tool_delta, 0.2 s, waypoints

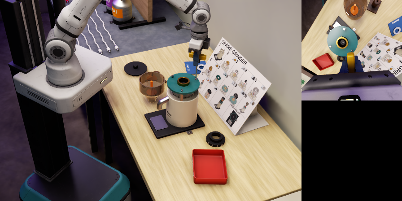R 190 1038 1479, 0 100 0, 37 0 93, 16. Base. Camera 1343, 0 64 76, 100 0 0

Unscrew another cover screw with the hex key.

R499501499500500553484 B500500500
